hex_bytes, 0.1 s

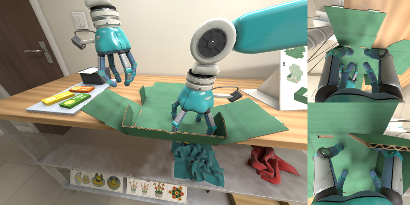R 103 219 223, -1 100 0, -80 -1 -60, 90, tips 0 -51 123, 52 0 123, 0 52 123, -52 0 123. L -93 105 293, 10 99 -1, -66 8 74, 37, tips 0 26 123, 26 0 122, 0 -24 122, -25 0 122. Base. Head 12 32. Camera 234, 0 53 85, 100 0 0

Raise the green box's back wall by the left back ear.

7FA8077FF80080080049E80080080080080080080080080080080080070E8738527E785481DB3380082980782A8008108007D08107D2800810800800800800800
